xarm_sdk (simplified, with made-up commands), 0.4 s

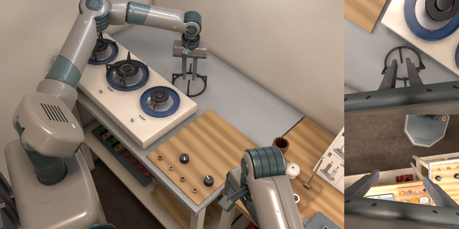R 431 -261 274, 0 0 -100, 0 100 0, 128. L 650 420 89, 0 0 -100, -84 54 0, 25. Base. Camera 108 -522 1135, 28 58 -77, 90 -44 0
right.set_servo_cartesian([431.5, -261.4, 274.2, -180.0, -0.1, 180.0])
right.set_gripper_position(850)
left.set_servo_cartesian([650.1, 420.1, 88.8, -179.9, -0.1, -122.4])
left.set_gripper_position(169)
base.move(0.0, 0.0, 0.0)

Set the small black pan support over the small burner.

right.set_servo_cartesian([431.5, -261.4, 274.2, -180.0, -0.2, 180.0])
left.set_servo_cartesian([650.0, 419.7, 64.0, -180.0, -0.1, -122.4])
base.move(-0.2, 0.0, 0.0)
